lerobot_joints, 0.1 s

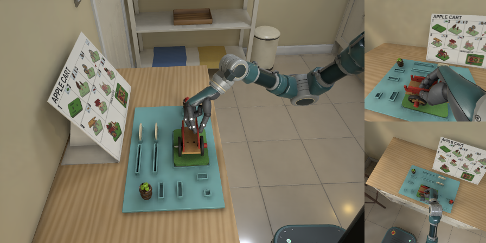R joints 18 27 -7 109 44 -73 35, 564 -133 103, 5 56 -83, 100 -8 1, 1, tips 15 38 124, 24 52 126, 7 54 125, -10 43 56, -22 41 51. Torso joints 749. Base. Camera 599 548 750, 1 -74 -67, -100 0 -2
{"j1.pos": 17.9, "j2.pos": 27.1, "j3.pos": -7.4, "j4.pos": 109.0, "j5.pos": 44.5, "j6.pos": -72.8, "j7.pos": 34.8, "grip.pos": 1, "thumb_x.pos": 15.1, "thumb_y.pos": 37.5, "thumb_z.pos": 124.1, "index_x.pos": 23.8, "index_y.pos": 52.4, "index_z.pos": 125.9, "middle_x.pos": 6.5, "middle_y.pos": 54.5, "middle_z.pos": 124.9, "ring_x.pos": -9.8, "ring_y.pos": 42.6, "ring_z.pos": 56.2, "little_x.pos": -21.9, "little_y.pos": 41.2, "little_z.pos": 51.3, "t1.pos": 749.4, "forward.pos": 0.0, "left.pos": 0.0, "turn_left.pos": 0.0}

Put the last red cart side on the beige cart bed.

{"j1.pos": 17.2, "j2.pos": 26.6, "j3.pos": -7.2, "j4.pos": 109.4, "j5.pos": 43.1, "j6.pos": -72.4, "j7.pos": 36.1, "grip.pos": 0, "thumb_x.pos": 16.1, "thumb_y.pos": 46.2, "thumb_z.pos": 121.1, "index_x.pos": 22.1, "index_y.pos": 46.5, "index_z.pos": 123.8, "middle_x.pos": 6.0, "middle_y.pos": 51.4, "middle_z.pos": 123.5, "ring_x.pos": -9.8, "ring_y.pos": 43.2, "ring_z.pos": 55.6, "little_x.pos": -21.2, "little_y.pos": 40.4, "little_z.pos": 52.1, "t1.pos": 749.4, "forward.pos": 0.0, "left.pos": -0.1, "turn_left.pos": 0.0}
